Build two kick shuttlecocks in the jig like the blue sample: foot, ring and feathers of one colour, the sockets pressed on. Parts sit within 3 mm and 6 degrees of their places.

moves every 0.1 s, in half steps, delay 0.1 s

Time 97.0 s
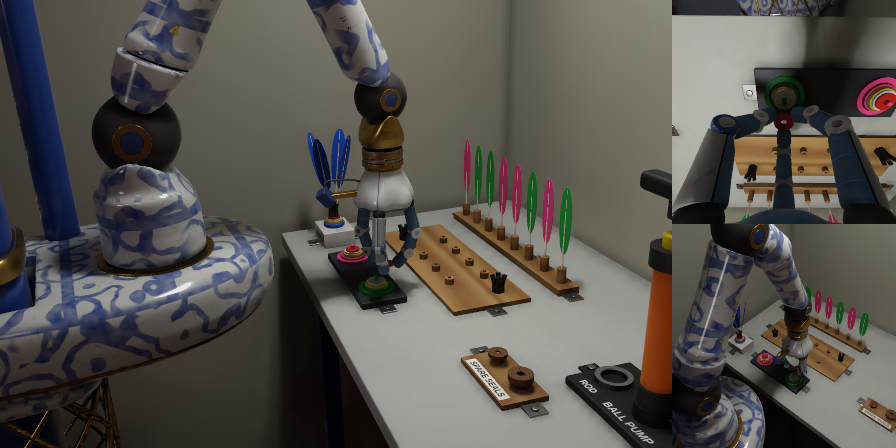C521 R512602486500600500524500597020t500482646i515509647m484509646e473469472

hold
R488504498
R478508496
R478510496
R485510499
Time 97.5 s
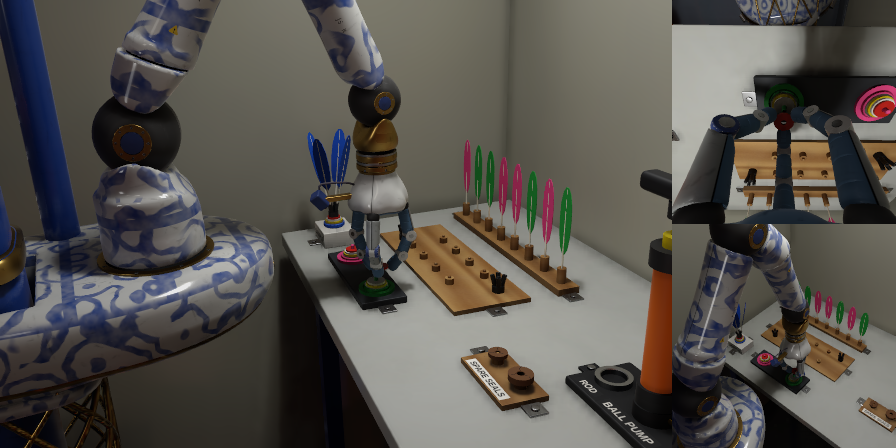C521 R510603486500600500524500597020t500482646i515509647m484509646e472469472

R494510500
R498508499
R498506499i496496498m503498499
R500506500
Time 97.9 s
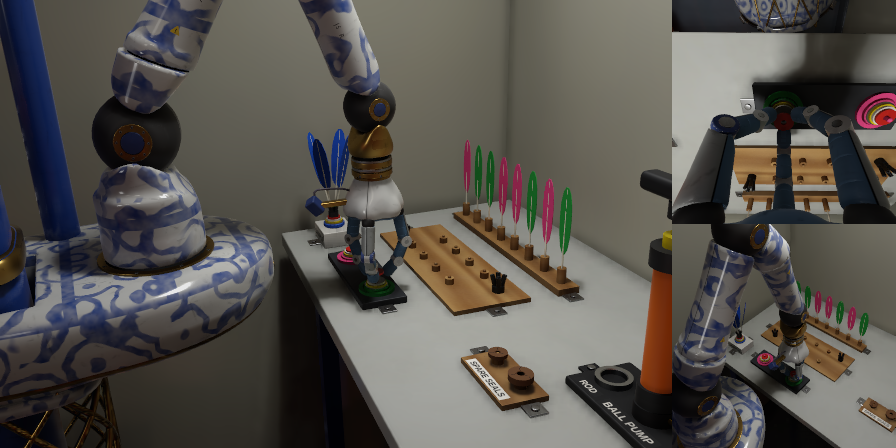C521 R508605485500600500524500597020t500482646i515509647m484509647e473470472

R500504500
R500502500
hold
hold
hold
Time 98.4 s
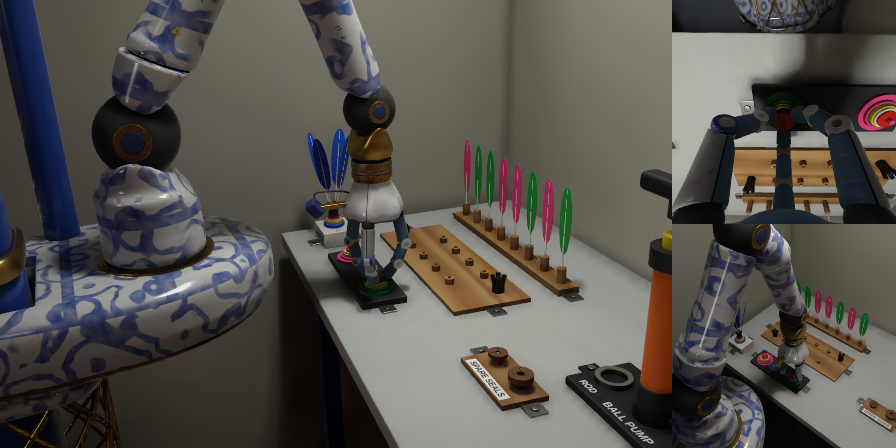C521 R508606485500600500524500597020t500482646i516508647m484509647e474470472

hold
hold
R500502500
R500504500
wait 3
Rt500502499i498499499m502499499
Rt500501500i499500500m501500500
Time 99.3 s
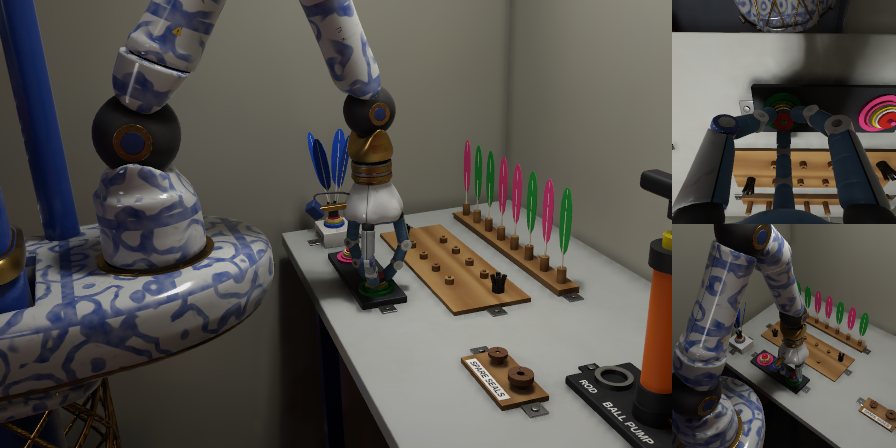C521 R508606485500600500524500597020t500482646i516508647m484509647e474470473

Rt500499500i501500500m499501500
Rt500498500i502501500m498501500
Rt500497500i502501500m497501500
Rt500497500i503501500m497501500
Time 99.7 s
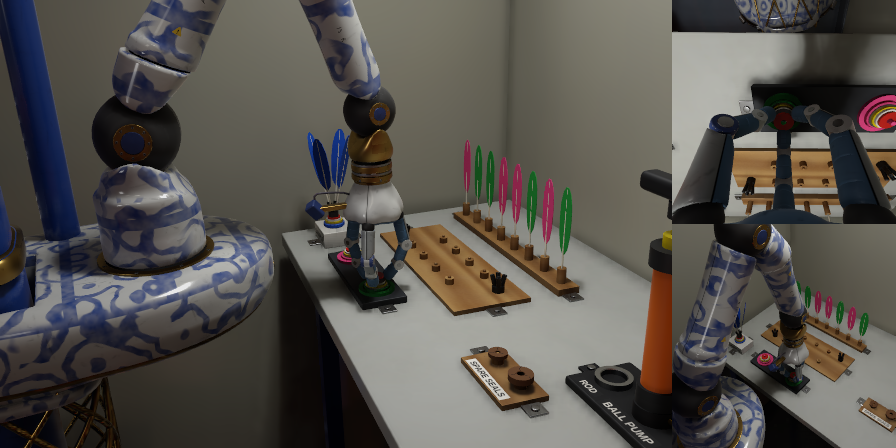C521 R508606485500600500524500597023t500480647i517509647m483510647e474470473

Rt500497500i504503500m496502500
Rm498502500
Rt500498500
Rt500499500
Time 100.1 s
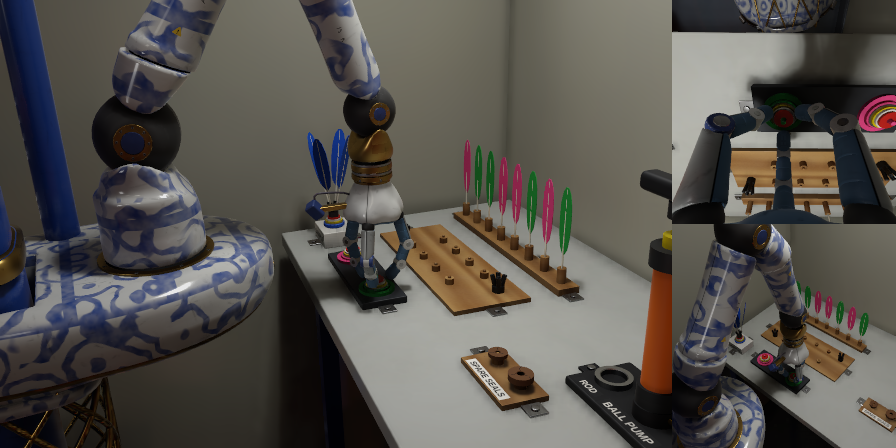C521 R508606485500600500524500597031t500477647i521512647m480512647e474470473

R500494500
R500482500
R503468510500498500500i499500499
R506454524500492500500
R515458546500482500500
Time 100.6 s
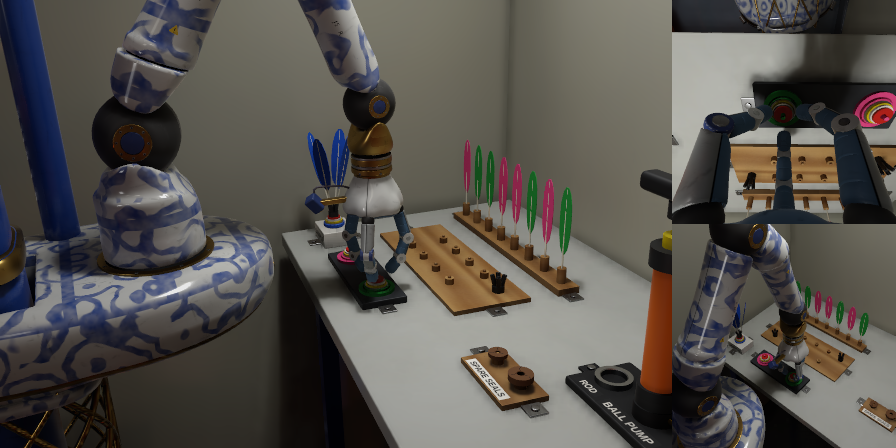C521 R508603486500600500524500597032t500476647i521512647m480512647e471469472

R523478571500472500500
R528496585499468502500
R527500592500466500500
R526500591500464500500
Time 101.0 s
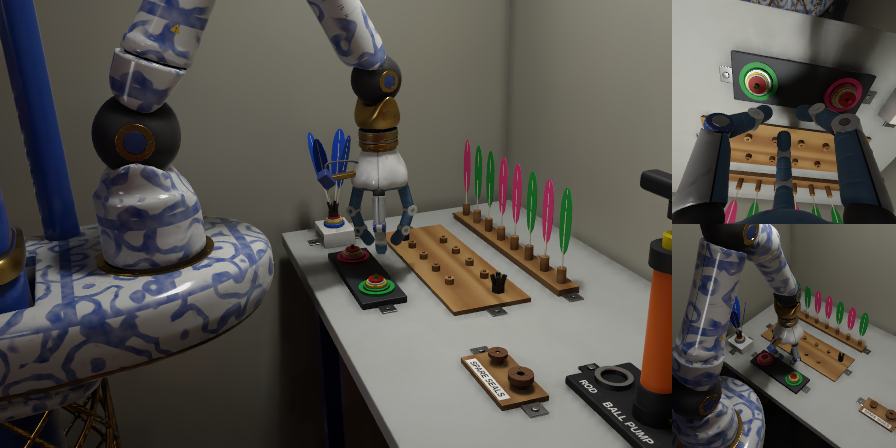C521 R512597499500600499507501600031t500476647i520512646m480512647e471469476

R526500591500464500500
R528500590502466501500
R528500590503466499500
R528500585503468499500
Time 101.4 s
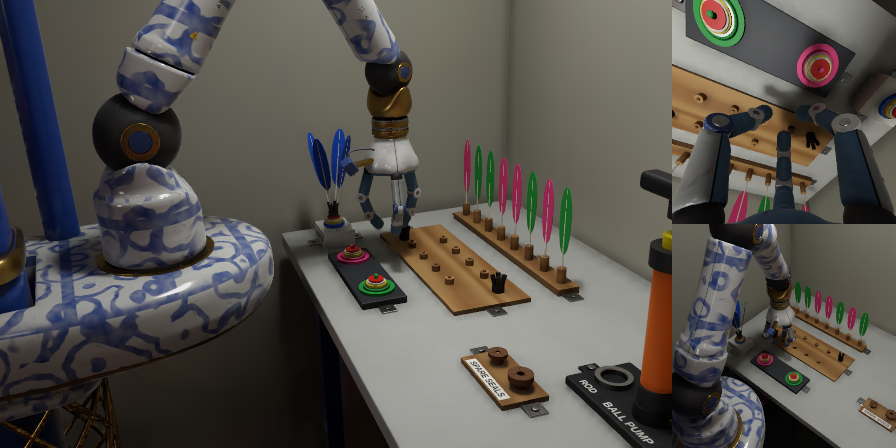C521 R518597519499600499481501598031t500476647i520512646m480512647e477474483

R523500579501470498500
R519500563501476498500
R510500540501484498500
R506500519502492501500
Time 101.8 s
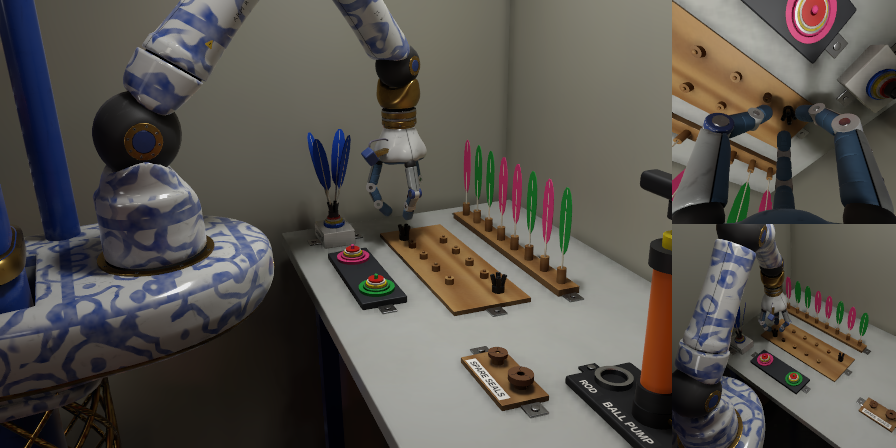C521 R522597535500600499461501592031t500476647i520512646m480512647e482480490

R503500508502496501500
hold
hold
R500498500
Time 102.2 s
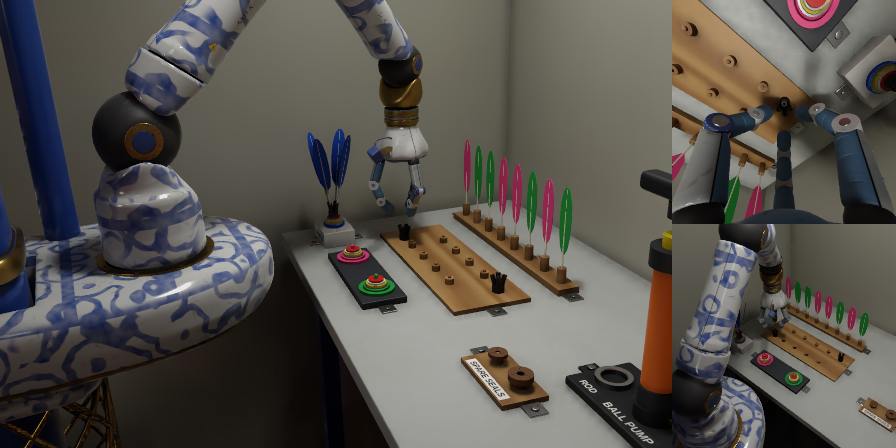C521 R523597538500600500456500590031t500476647i520512646m480512647e483481491

hold
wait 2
R500508500
R499518502500498500500
R501528503
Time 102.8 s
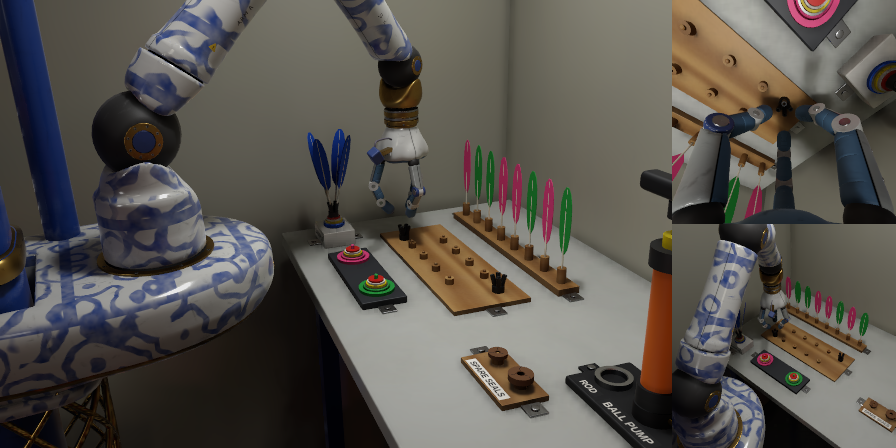C521 R523598538500600500456500590031t500476647i520512646m480512647e483482491

R501536503500498500500
R502538501
R500534500
R500526500
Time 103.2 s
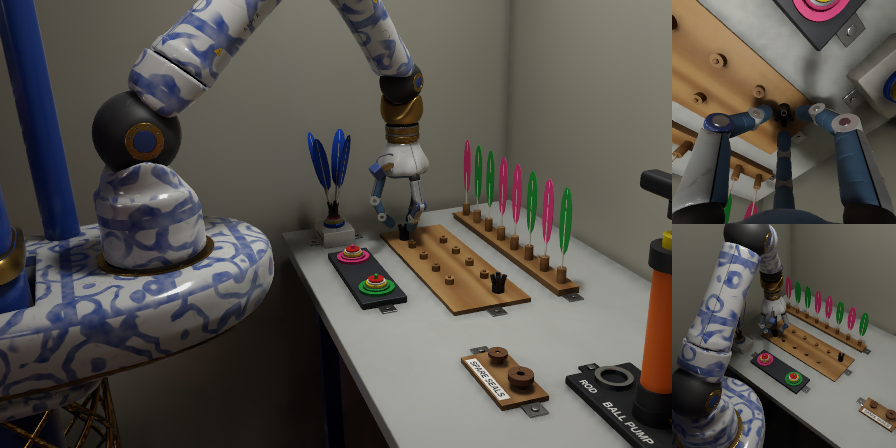C521 R524606538500600500455500589031t500476647i520512646m480512647e486485493

R498518499
R500510500
hold
hold
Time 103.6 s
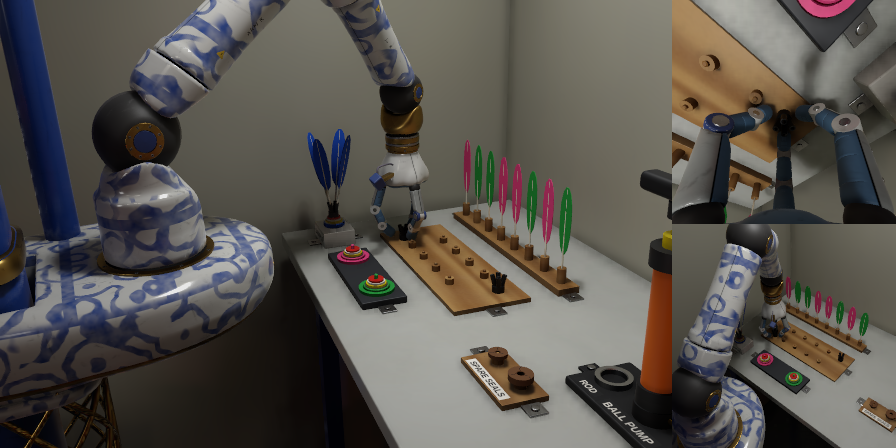C521 R524609538500600500455500589031t500476647i520512646m480512647e488488495

R500500500
hold
hold
hold
R500500500
R501502503
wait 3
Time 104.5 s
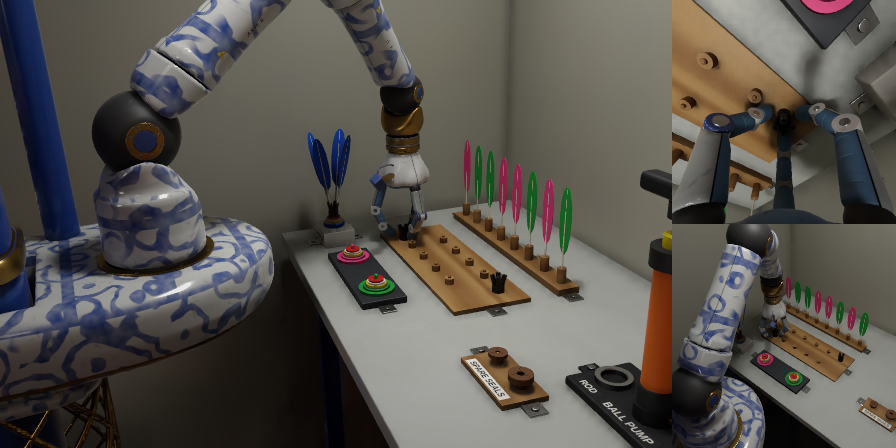C521 R524610539500600500455500589031t500476647i520512646m480512647e488488495

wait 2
Rt500505500i496498500m505497500
hold
Rt500505500i496498500m505497500
Rt500505500i496497500m505497500
Rt500505500i496497500m505497500
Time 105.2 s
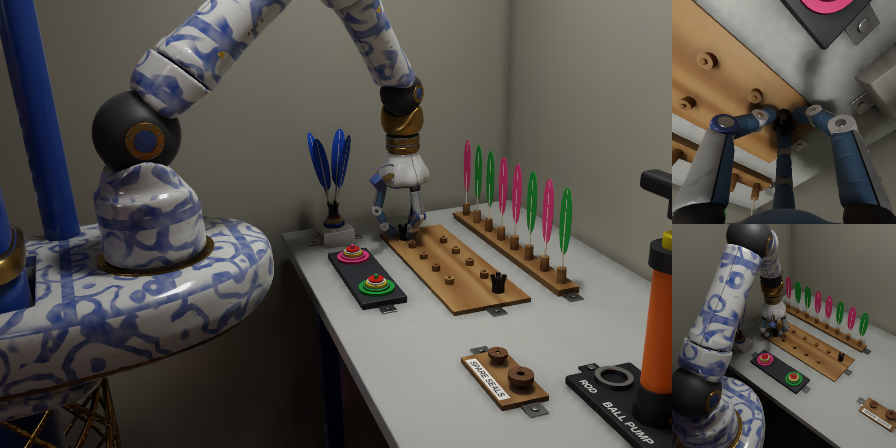C521 R524610539500600500455500589021t500481647i517510646m484509647e488488495

Rt500505500i496497500m505497500
Rt500505500i496497500m506497499
Rt500504498i495497498m506497497
Rt500509495i488493493m513493492
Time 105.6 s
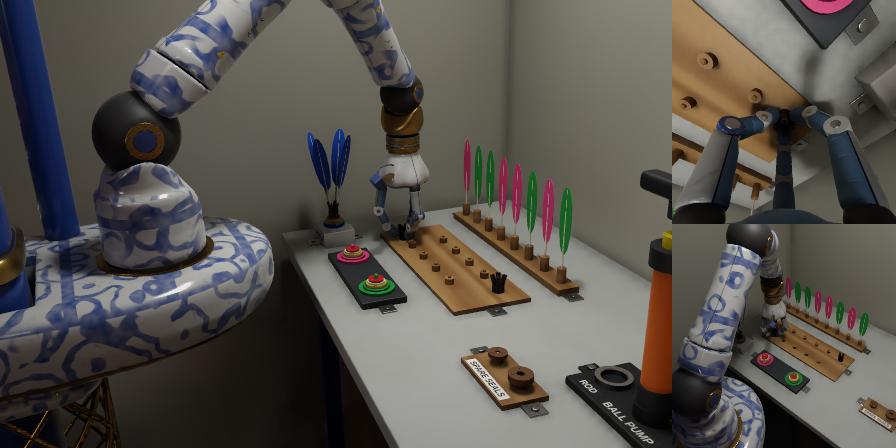C521 R524609539500600500455500589014t500485648i514508647m487507648e488488495

Rt500514492i482490488m519489487
R500496500t500515492i481490488m519488487
R500484500i482492489
R496468494500498500500t500513493
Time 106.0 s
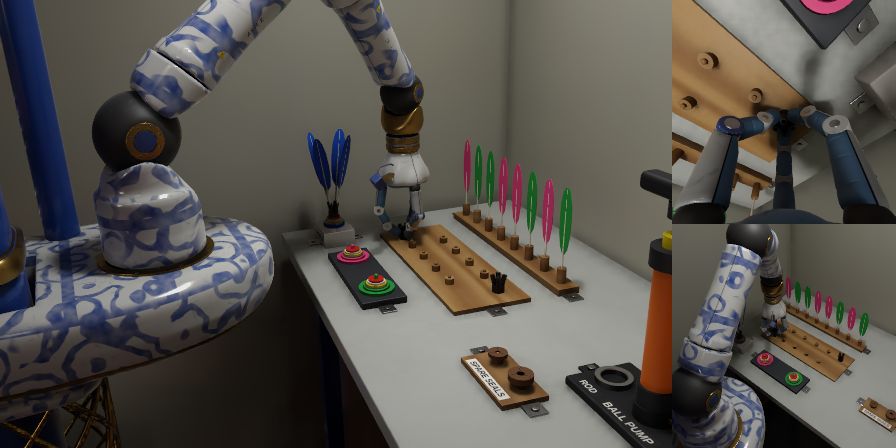C521 R524609539500600500455500589011t500487646i513506646m488507647e488488495

R490450486
R476450467500496500500i482493490
R457468443500494500500
R449488432500492500500
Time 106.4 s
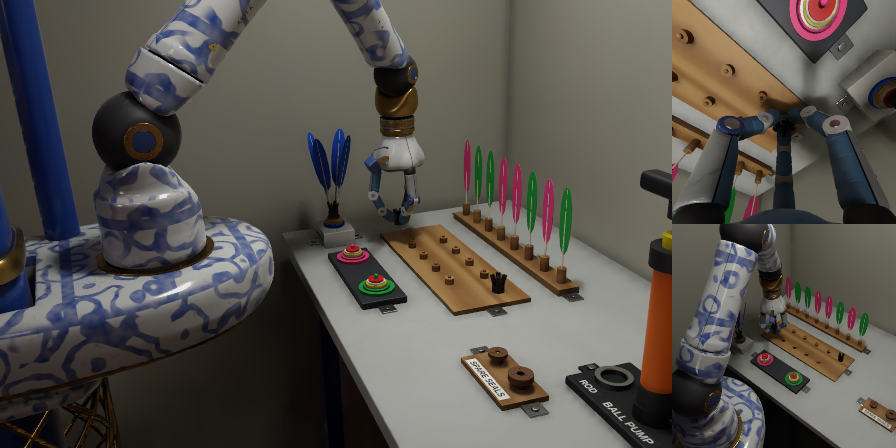C521 R520600534500600500453500588011t500487646i513506646m488507647e483481491

R451496432499492502500
R460498447
R475500465499496502500
R486500482
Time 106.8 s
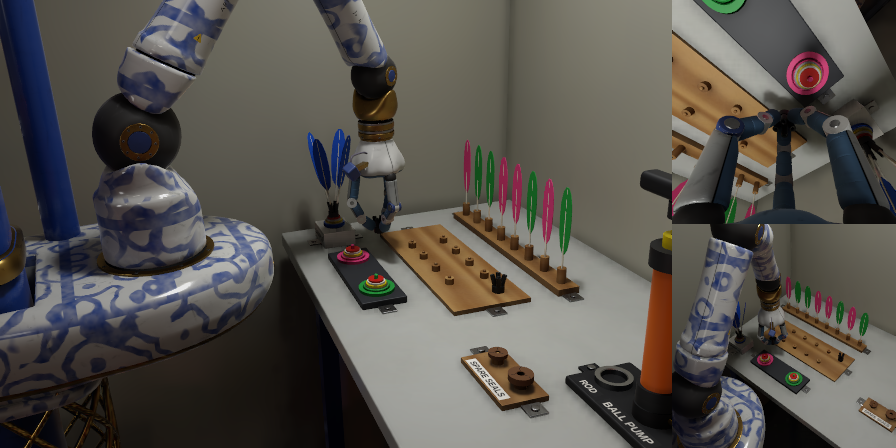C521 R511599521500600500450500586011t500487646i513506646m488507647e477474483

R495500492i482494490
hold
hold
R500500500
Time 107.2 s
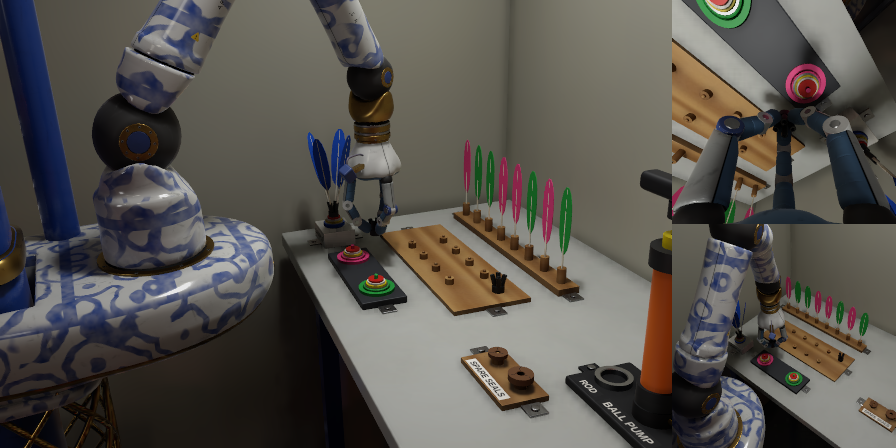C521 R510599519500600500449500586011t500487646i512507646m488507647e476473482

hold
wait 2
R488500498498502499500
R475500493498504499500
R459502489497506501500
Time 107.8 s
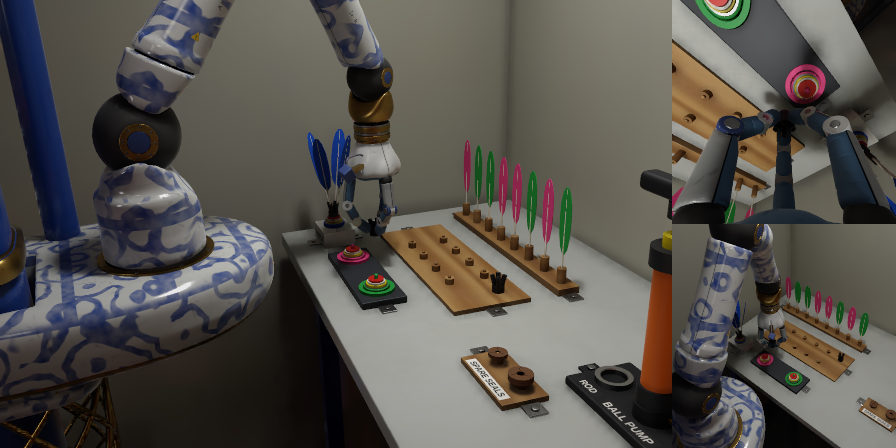C521 R509599519500600500449500586011t500487646i512507646m488507647e475473482

R451504488497508501500i482495490m519488487
R462508492
R479512494
R493510497499500502500
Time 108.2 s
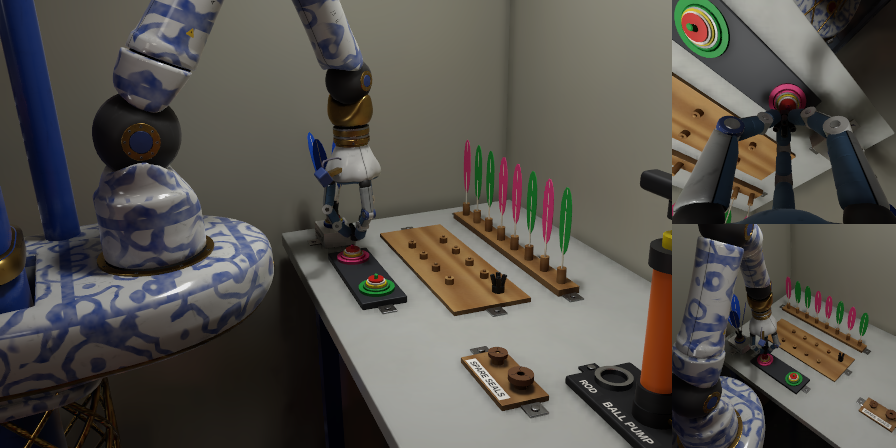C521 R501600517500600498453501588011t500487646i512507645m487506647e471470483

R498506499
hold
Ri484493491m521489486
hold
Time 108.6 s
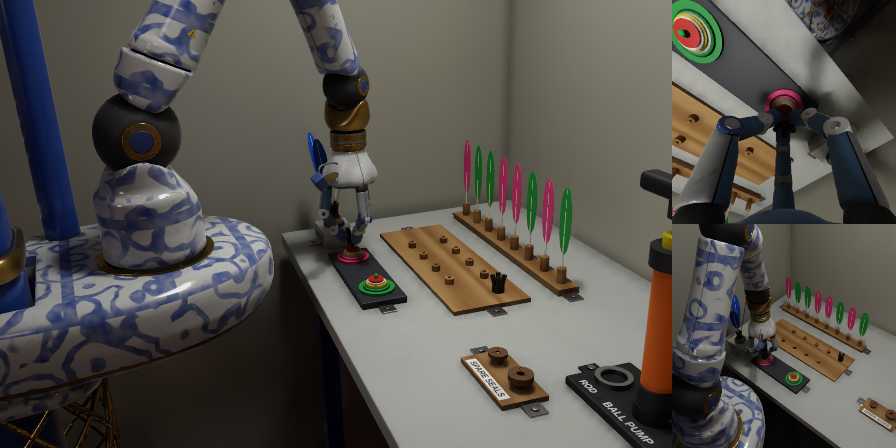C521 R500602517499600498453501588011t500487646i511508645m487506647e472471483

hold
hold
R500502500
hold
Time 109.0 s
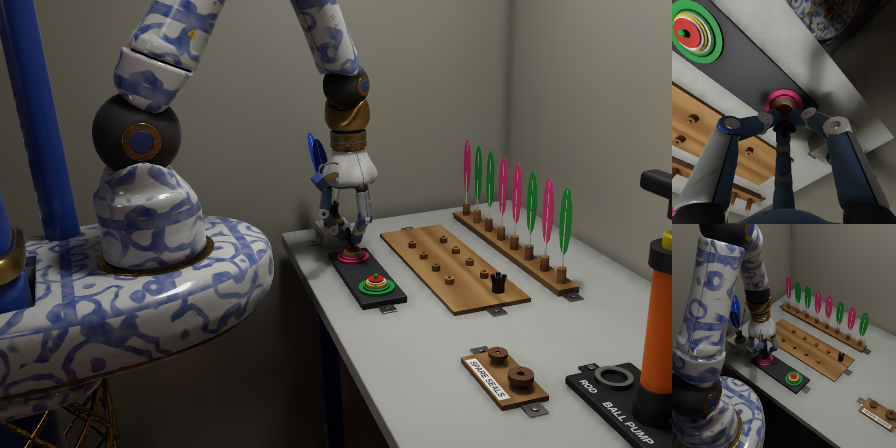C521 R500602517499600498453501588011t500487646i511508645m487506647e472471483

R500504500
R500504500m522490486
R500508500
R500510500
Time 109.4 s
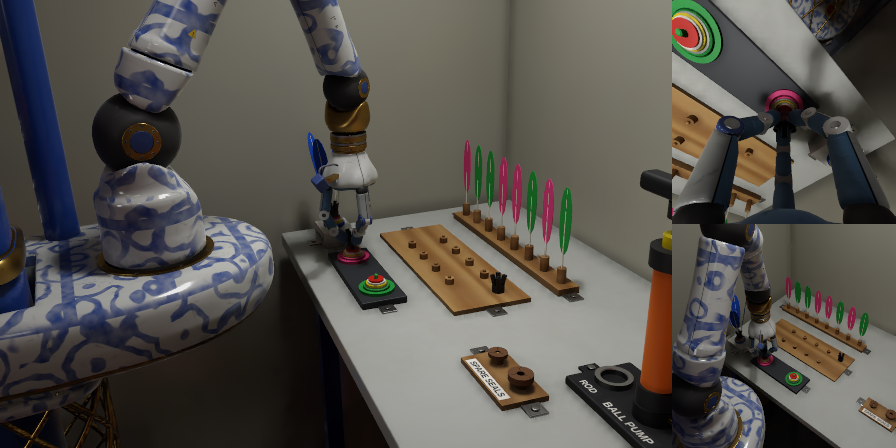C521 R500603517499600498453501588011t500487646i511508645m487507647e472471484

R500512500
R500516500
R500518500
R499520502
